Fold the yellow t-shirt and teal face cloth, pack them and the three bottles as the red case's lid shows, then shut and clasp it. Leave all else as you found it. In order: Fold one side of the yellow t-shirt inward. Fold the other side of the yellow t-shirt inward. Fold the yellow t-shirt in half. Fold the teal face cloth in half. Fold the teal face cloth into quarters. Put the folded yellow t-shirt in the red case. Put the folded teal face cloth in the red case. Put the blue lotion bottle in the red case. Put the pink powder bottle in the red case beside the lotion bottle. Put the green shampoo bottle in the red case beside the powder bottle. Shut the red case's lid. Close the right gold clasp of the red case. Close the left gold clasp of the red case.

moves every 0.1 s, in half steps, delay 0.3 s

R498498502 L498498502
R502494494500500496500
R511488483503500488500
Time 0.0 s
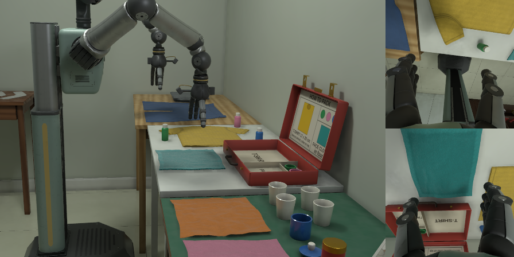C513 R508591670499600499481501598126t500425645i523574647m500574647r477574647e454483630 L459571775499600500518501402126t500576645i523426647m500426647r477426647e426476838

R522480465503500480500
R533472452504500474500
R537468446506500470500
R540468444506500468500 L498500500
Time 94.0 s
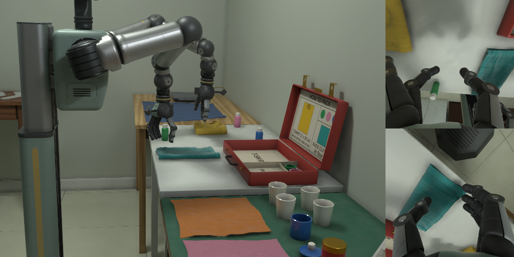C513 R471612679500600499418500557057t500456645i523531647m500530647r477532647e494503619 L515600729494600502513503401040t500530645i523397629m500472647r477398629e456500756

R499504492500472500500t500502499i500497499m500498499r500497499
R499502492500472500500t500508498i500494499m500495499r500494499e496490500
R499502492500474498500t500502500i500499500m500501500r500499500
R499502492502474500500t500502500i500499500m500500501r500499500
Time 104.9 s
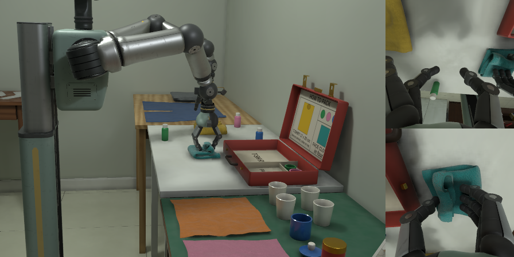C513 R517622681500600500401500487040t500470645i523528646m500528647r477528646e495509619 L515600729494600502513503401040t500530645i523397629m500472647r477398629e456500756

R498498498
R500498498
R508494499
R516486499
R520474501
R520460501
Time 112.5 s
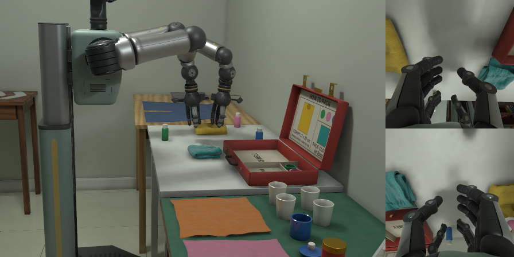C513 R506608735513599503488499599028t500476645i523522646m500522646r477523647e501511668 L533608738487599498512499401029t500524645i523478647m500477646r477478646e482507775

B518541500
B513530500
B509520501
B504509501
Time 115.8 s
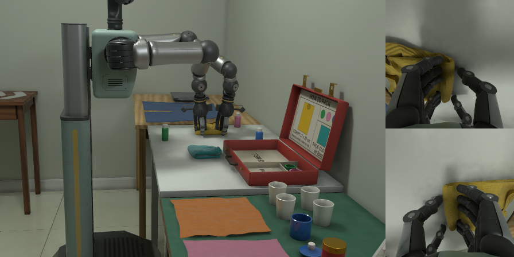C513 R514626766508599514488487598028t500476645i523522646m500522646r477523647e513525688 L540626769488599510511511401029t500524645i523478647m500478646r477478646e493517796

R498502498i500501501m500501501 L498504500
Lm500500501
hold
hold
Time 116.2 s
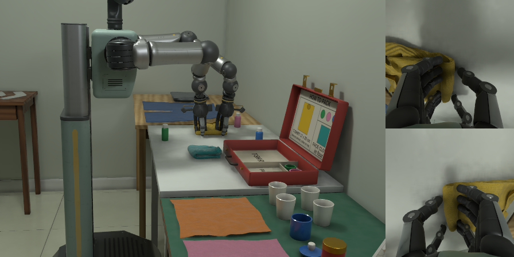C513 R514626766508599515488486598028t500476645i523522646m500522646r477522646e513525688 L540626769488599510511511401029t500524645i523478646m500478646r477478646e493518796

hold
R498502500t500503500i500497500m500497500r500498501 Lt500497500i500503500m500503500r500502500
Rt500505500i500495500m500495500r500496501 L496502500t500495500i500505500m500505500r500504500
R498502502i500495500m500495500 L496502502t500495500r500504500
Rt500505500i500495500m500495500r500495500 Lt500495500i500505500m500505500r500504500
R498504500t500505500i500495500m500495500r500494500 L496502502t500495500i500505500m500505500r500504500
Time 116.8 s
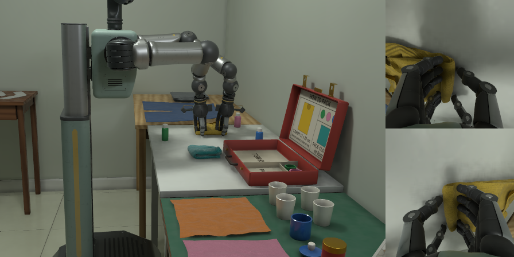C513 R514626766508599515488486598027t500477645i523522647m500521647r477522646e513525688 L540626769488599510511511401027t500524645i523479646m500479647r477479646e493518795

Rt500505500i500495500m500495500 L496504500t500495500i500505500m500505500r500504500
R498506500t500505500i500494500m500495500r500495500 L498506500t500495500i500505500m500505500r500504500
Rt500505500i500494500m500495500r500494500 L498506500t500495500i500505500m500505500r500504500
R500506498t500505500i500494500m500495500r500494500 L496506500t500495500i500505500r500504500
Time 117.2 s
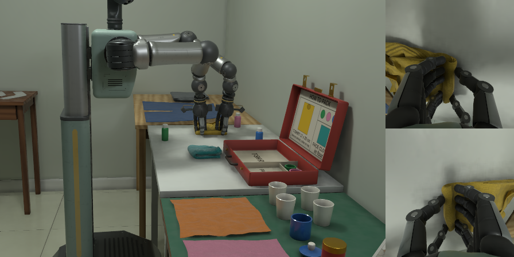C513 R514626767508599515488486598016t500483645i523517647m500516647r477516647e513525689 L540626770488599510511511401016t500517645i523484647m500484646r477484646e493518796

R500506498t500505500i500494500m500495500r500494500 L496506500t500494500i500505500m500499500r500505500
Rt500505500i500494500m500494500r500494500 L498506500t500494500i500506500m500499500r500505500
Rt500506499i500493499m500494499r500493499 Lt500493499i500506499r500505500
Rt500501499i500498499m500498499r500493499 Lt500493499i500507499r500505500
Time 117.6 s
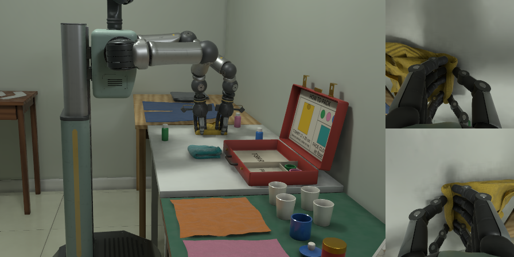C513 R513626768508599515488486598009t500487645i523512647m500513647r477511647e513525690 L540626771488599510511512401010t500514646i523488647m500486647r477488647e493518796

Rt500501499r500492499 Lt500497499i500502499r500505500
R500506494r500492499 Lr500506500
Rt500505498i500497499m500498499r500497498 Lr500506499
Rt500511495i500494498m500495498r500494496 Lr500507499
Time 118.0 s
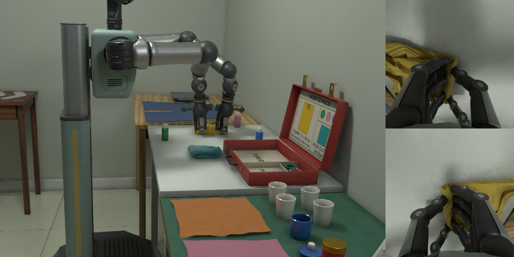C513 R513626768508599515488486598008t500487646i523510647m500512647r477508648e513525690 L540626771488599510511511401008t500511646i523491647m500485646r477491647e493518796

Rt500516493i500491497m500492497r500492495 Lt500494498i500502499r500503498
R498506496t500518492i500491497m500491497r500491496 Lt500488495i500506498m500504499r500505497
Lt500483492i500509497m500507498r500508496
Rt500515493 Lt500482491i500509496r500509496
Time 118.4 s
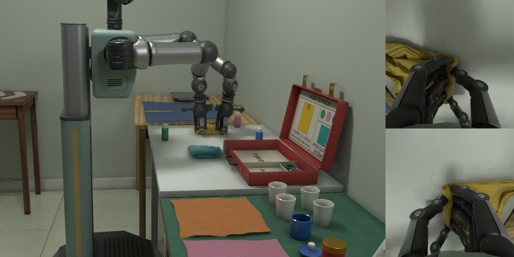C513 R514626768508599515488486598006t500488645i523509646m500511646r477505647e513525690 L540626771488599510511511401009t500512646i523490647m500485646r477495648e493518796

R500506498 Lt500485492m500507498
Ri500495498
Li500505498
hold
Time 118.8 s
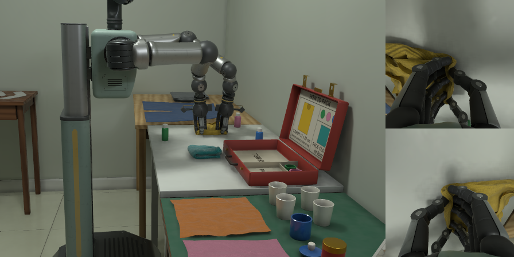C513 R514626768508599515488486598004t500490644i523506645m500512646r477504646e513525690 L540626771488599510511511401003t500506644i523495645m500485646r477496646e493518796

R498502498498500500500 L498502500
R498494500 L498494502
R498484502498500500500 L498484504502500500500
R496472506498500500500 L500470506
R494462508498500498500r500493497 L500462508
R494458508 L498458508t500488494m500508497
R494460508 L498458508
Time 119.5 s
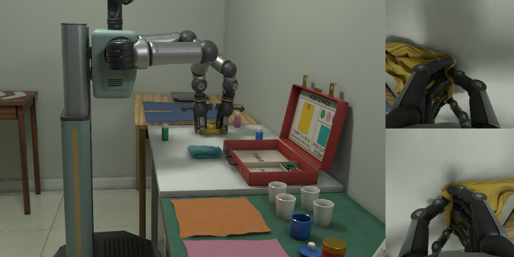C513 R514625768508599514488487598004t500491644i523504645m500512647r477503646e512524690 L540625771488599510511512401002t500505643i523497644m500485646r477498646e493517797

R496460508 L500460508500500502500
R495460510500500498500 L499460510
R495462510 L499460510
R495464510 L498464508500500502500
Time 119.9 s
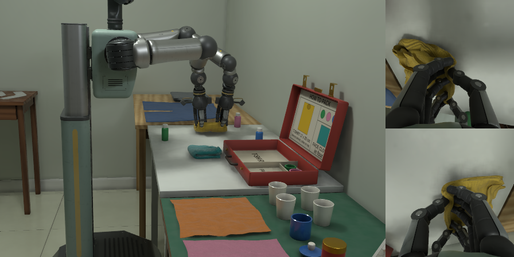C513 R513617770509599513488488599004t500491644i523503645m500512647r477503646e511520692 L540617773488599511511512401002t500504643i523498644m500484646r477498646e491511799

R496474506 L498472506
R496482502 L500480504
R498490500
hold
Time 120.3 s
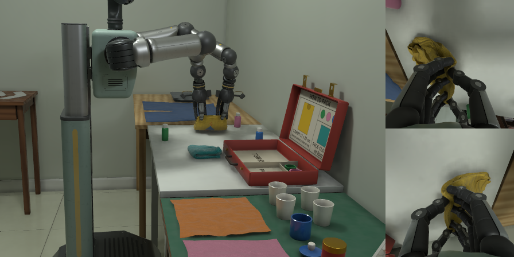C513 R513609773510599513488488599004t500491644i523503645m500512647r477503646e510515693 L539609776486599511511512401002t500504643i523498644m500484646r477498646e489507800

hold
hold
hold
hold
hold
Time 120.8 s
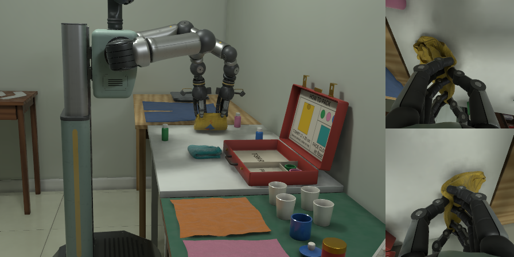C513 R513607773510599513488488599004t500491644i523503645m500512647r477503646e510514694 L539607776486598511511512401002t500504643i523498644m500484646r477498646e489505800

hold
R498488498500498498500 L498486500500498500500
R498474498500496498500e496478500 L498474504500496502500
R498458498500494496500 L498458506500492502500e497474488
R498448498500492496500 L498446506500490502500e493462484
R498436496500488496500e493458492 L498434504500488502500e491458481
R498430494500486496500e487440489 L498430504500486504500e491456477
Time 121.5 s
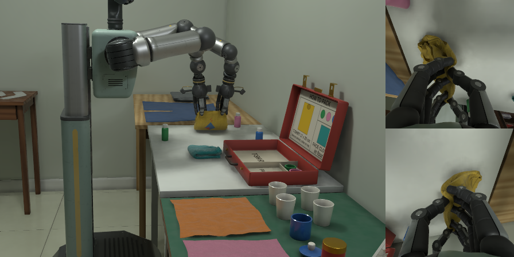C513 R513602773511598513485489598004t500491644i523503645m500512647r477503646e509510693 L539602778485598510513512402002t500504643i523498644m500484646r477498646e488502800

R503428488500482496500e485438485 L498426500498480504500e490454475
R503432482498480498500e489450479 L498428496496476502500e485456479
R504434474496478498500 L498432494496476502500e487464483
R504436470496478498500m500490496 L498434494496476500500e491468483
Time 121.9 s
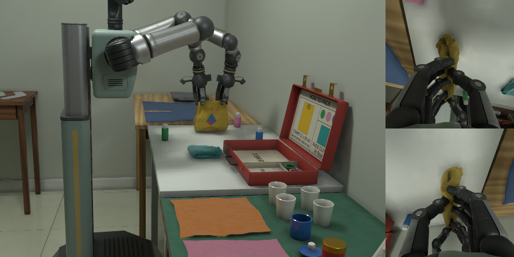C513 R513589773513598514476489596003t500491644i523503645m500512647r477503646e507501692 L539589779482598508522512403002t500504643i523498644m500484646r477498646e486494798

R504444466496476498500 L499444490496476500500e489472487
R506452466498476498500 L497454490496476500500m500509497e491480491
R506458466498476498500e492466467 L497460488498476500500e490482493
R508464466496476498500e486460471 L495464486498476498500e490482495
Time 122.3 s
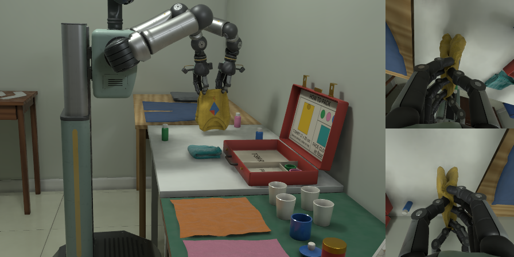C513 R515574767512598514458492590003t500491644i523503644m500512647r477503646e505489684 L539574777481598501541509409002t500504643i523499644m500484646r477498646e481483796

R508466466496476498500e486464471 L495466486498476498500e490488501
R508468464496476498500 L495468484496474498500e494494506
R508474464498478498500 L495476484496476498500
R510478463498478498500 L495480484498476498500e494494506
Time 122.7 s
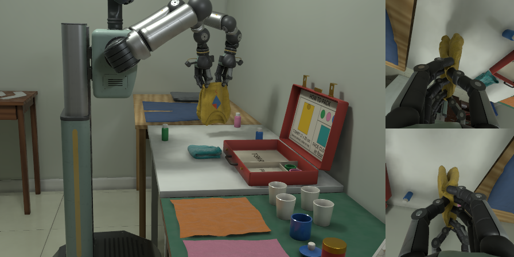C513 R517566760511598514441495581003t500491644i523503644m500512647r477503646e503480676 L539566774482598495557506418002t500504643i523499644m500484646r477498646e478479796

R512482463496476498500 L495482482498476500500e494492502
R512486465496476500500 L495484480498476498500e496496504
R512486465498476500500 L497488480500476498500
R514488465498476498500 L497490480500476498500
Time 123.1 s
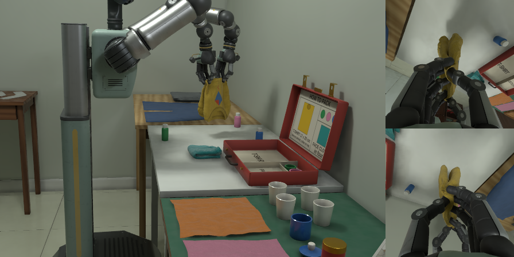C513 R519562753510598514430497571003t500491644i523503644m500512647r477503646e503477670 L538562772485598491570504429002t500503643i523499644m500484646r477498646e476478798

R516490463498476498500 L497490478498476498500
R518490463498476498500 L497490478500476498500
R518490465498476498500 L497490478500476498500
R518492463498476500500 L497492476500476498500e500500502
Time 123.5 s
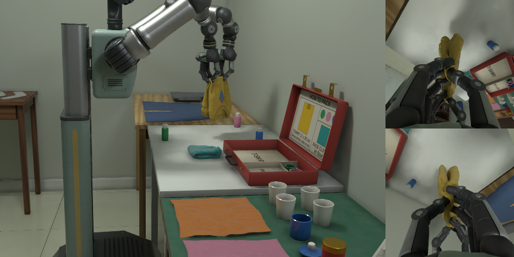C513 R523559746508599514418499557003t500492644i523503644m500513647r477503646e502475663 L538560767488599488582503442002t500503643i523499644m500484646r477498646e474477800

R518494465498476500500 L497494476500474498500e496494500
R520496467498478498500 L499496476500474498500e498498500
R520498467498478498500 L499498476500476498500i500501500
R520496469498476500500 L499498478500476498500
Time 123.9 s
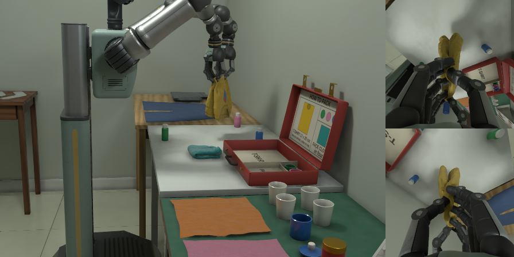C513 R528558738505599514408500539003t500492644i523502644m500513647r477503646e502474655 L538558761492599486592502461002t500503643i523499643m500484646r477498645e473477802

R522498469500476500500 L499498476500476500500
R522498471500476500500 L497498476500476500500
R522498469498476500500 L499498476500476500500
R520498471498476500500 L499498476500476500500
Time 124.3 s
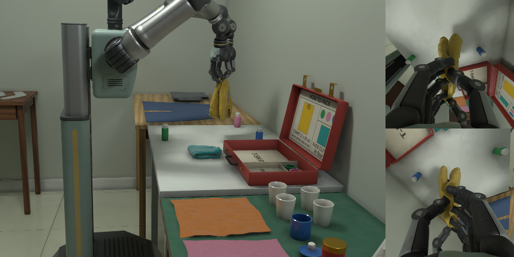C513 R533558731503599514402500522003t500492644i523502644m500513647r477503646e502474651 L539558756496599485598501478001t500503643i523499644m500484646r477498645e474478802

R522498473500476498500 L499500476502476500500e503498486
R524498473500476500500 L499498476502476498500e501490482
R522498475498478500500 L499498476500478500500e503496484
R519498481498482498500 L499498478500480500500
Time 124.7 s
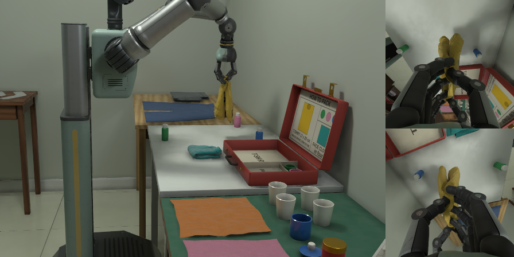C513 R538558726501599514400500506003t500492644i523502644m500513647r477503646e501473649 L540558752498599485600501494001t500503643i523499644m500484646r477498645e475479802

R515498487500486498500 L499498486500484500500
R509496489500490500500 L499498490500490500500m500510497
R502498492500494500500 L496500494500494500500
hold
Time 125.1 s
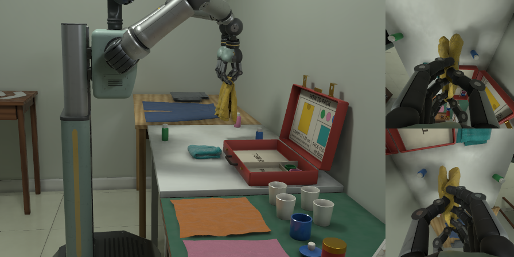C513 R543558721499599513401500489003t500492644i523502644m500513647r477503646e501473648 L540558747501599486599500511001t500503643i523499644m500484646r477499645e476478798

hold
R498498500
hold
hold
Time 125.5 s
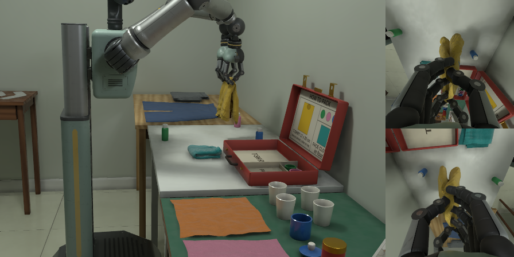C513 R544557720498599513401500486003t500492644i523502644m500513647r477503646e501473648 L540558746501599486599501514001t500503643i523499644m500484646r477499645e476478798

L498498502
hold
hold
L496498502
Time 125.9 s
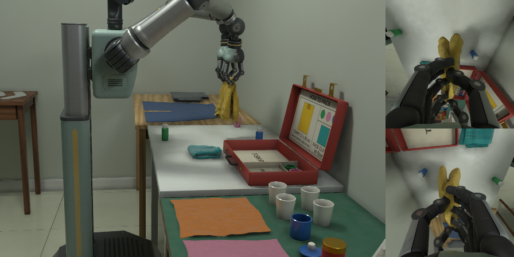C513 R544557720498599513401500486003t500492644i523502644m500513647r477503646e501473648 L540558746501599486599501514001t500503643i523499644m500484646r477499645e476478798

hold
hold
hold
hold
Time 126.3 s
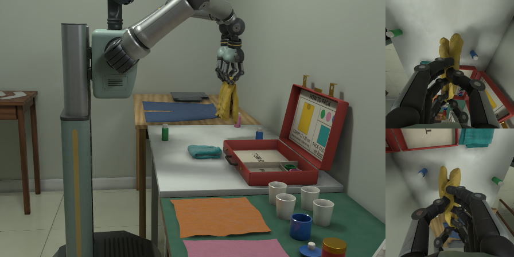C513 R544557720498599513401500486003t500492644i523502644m500513647r477503646e501473648 L540558746501599486599501514001t500503643i523499644m500484646r477499645e476478799

hold
hold
hold
hold
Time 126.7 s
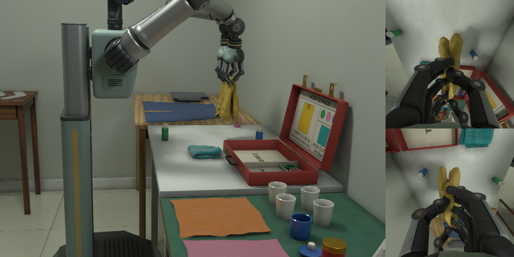C513 R544557720498599513401500486003t500492644i523502644m500513647r477503646e501473648 L540558746501599486599501514001t500503643i523499644m500484646r477499645e476478799

B500498500
B501490500
B503477500
B505465500
B507454500
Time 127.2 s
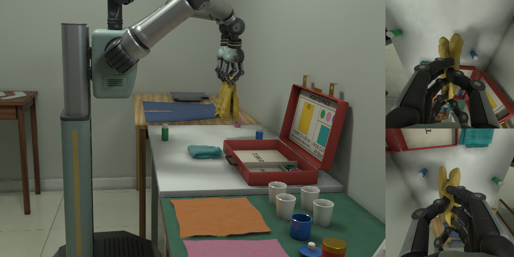C513 R544557720498599513401500486003t500492644i523502644m500513647r477503646e501473646 L540558746501599486599501514001t500503643i523499644m500484646r477499645e476478797

B507446500
B508439500
B508437500
B509437500
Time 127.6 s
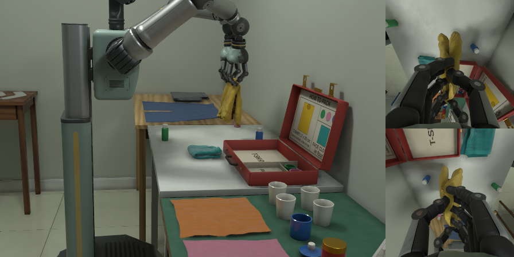C513 R549557704498599513401500486003t500492644i523502644m500513647r477503646e507473628 L546558730501599486599501514001t500503643i523500644m500484646r477499645e483478779

B508439500
B507445500
B507451500
L496498504 B506461500
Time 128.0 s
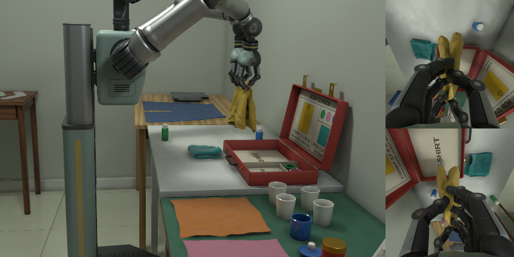C513 R558557678498599513401500486003t500492644i523502644m500513647r477503646e516473602 L554558703501599486599501514001t500503643i523500644m500484646r477499645e491478753

R496498508498500500500 B504471500
B502484500
hold
hold
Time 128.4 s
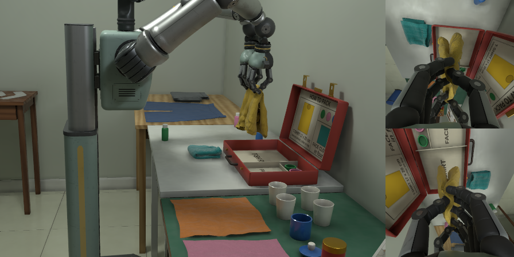C513 R565558659498599514401500486003t500492644i523502644m500513647r477503646e521473588 L561558685501599487599501514001t500503643i523500644m500484646r477499645e496478739

hold
hold
hold
hold
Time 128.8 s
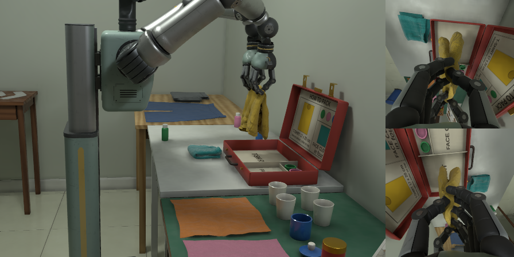C513 R566557657498599513401500486003t500492644i523502644m500513647r477503646e523473585 L562558682501599486599501514001t500503643i523500644m500484646r477499645e497478735

hold
hold
hold
hold
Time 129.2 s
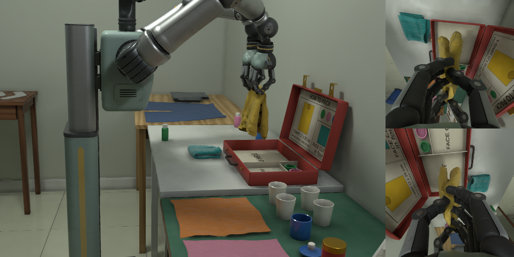C513 R566558656498599513401500486003t500492644i523502644m500513647r477503646e522473585 L562558682501599486599501514001t500503643i523500644m500484646r477499645e498478735

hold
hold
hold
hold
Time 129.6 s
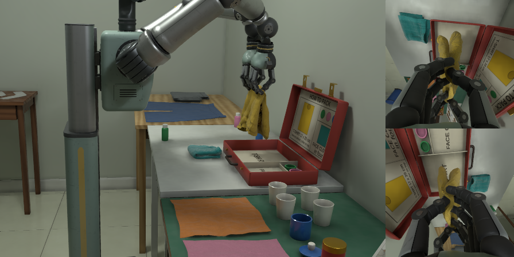C513 R566558657498599513401500486003t500492644i523502644m500513647r477503646e523473585 L562558682501599486599501514001t500503643i523500644m500484646r477499645e498478735

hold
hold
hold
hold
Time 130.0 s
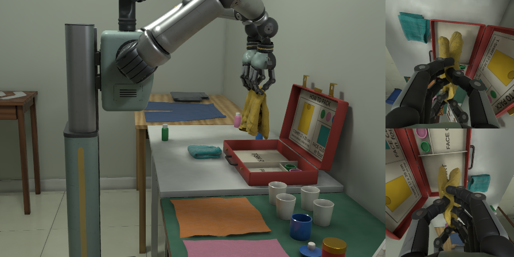C513 R566558656498599513401500486003t500492644i523502644m500513647r477503646e523473585 L562558682501599486599501514001t500503643i523500644m500484646r477499645e498478735

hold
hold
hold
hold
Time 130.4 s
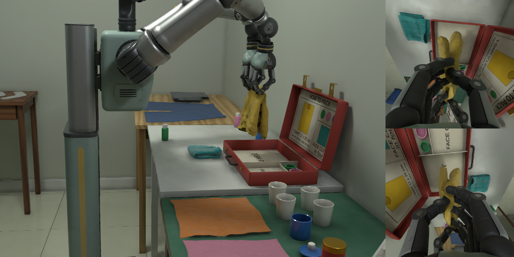C513 R566558656498599513401500486003t500492644i523502644m500513647r477503646e523473585 L562558682501599486599501514001t500503643i523500644m500484646r477499645e498478735

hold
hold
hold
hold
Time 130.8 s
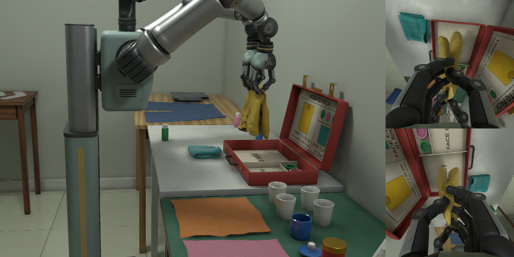C513 R566558656498599513401500486003t500492644i523502644m500513647r477503646e523473585 L562558682501599486599501514001t500503643i523500644m500484646r477499645e498478735

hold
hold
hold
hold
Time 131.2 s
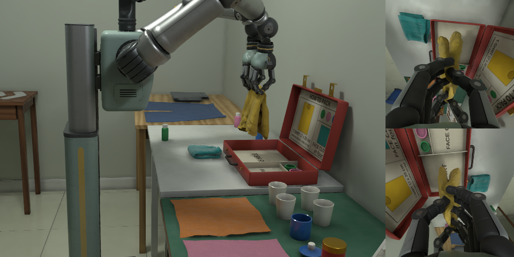C513 R566558656498599513401500486003t500492644i523502644m500513647r477503646e523473585 L562558682501599486599501514001t500503643i523500644m500484646r477499645e498478735

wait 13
R506498500500500496500 L506498500500500496500
R516498501500500492500 L516498503500500492500
R528500504503502488500 L526500506501498488500
R536502506503502484500 L534500506503498484500
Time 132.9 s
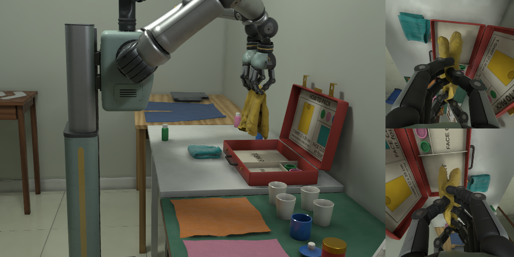C513 R566558656498599513401500486003t500492644i523502644m500513647r477503646e523473585 L562558682502599486599500514001t500503643i523500644m500484646r477499645e498478735

R542502505503500482500 L542500507503498482500
R544502505503500480500 L544502507501498480500
R544504505503502480500 L544504507501498478500
R542506507503502478500 L542504507503500478500
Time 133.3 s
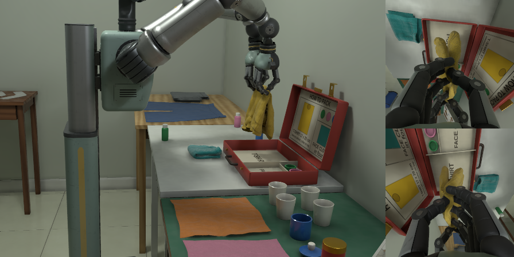C513 R573558658508599514401510487003t500492644i523502644m500513647r477503646e523474585 L569558683511599488598490514001t500503643i523500644m500484646r477499645e498479735

R542508505503502478500 L542506507503500478500
R542510503503502478500 L542510507501498478500
R542514505503502478500 L540514506501498478500
R538518504503502480500 L540518506503498478500
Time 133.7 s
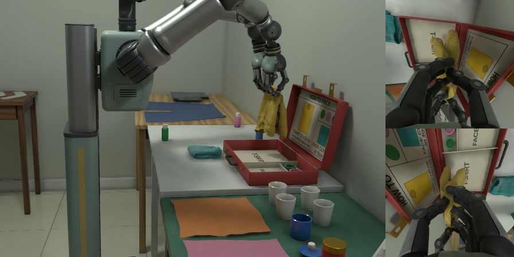C513 R583559659523596517404525488003t500492644i523502644m500513647r477503646e525475585 L580559685526596490596475515001t500503643i523500644m500484646r477499645e499480736

R534524504503502482500e512514507 L536524504503498480500
R532532502503502482500 L532530504501498484500
R526538502501500488500 L526536504501500488500
R518540501500500494500 L520542505500500492500
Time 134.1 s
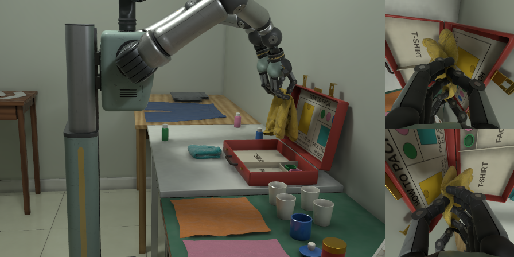C513 R593563661537591519408539490003t500492644i523502644m500513647r477503646e527478585 L589563686541591492591461515001t500503643i523500644m500484646r477499645e501484737

R512532501500500496500 L512534503
R506526500500500496500 L506524502500500496500e508514495
L500510500
L496502500
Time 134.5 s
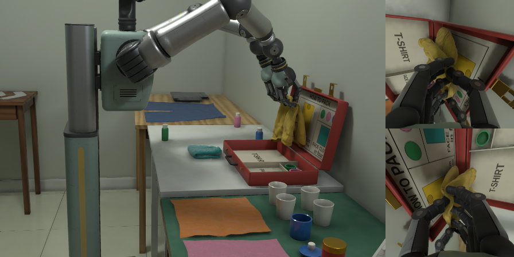C513 R598570661543588519411545490003t500492644i523502644m500513647r477503646e529482587 L595570687547588493588454515001t500503643i523500644m500484646r477499645e503488737

hold
hold
R498500498
hold
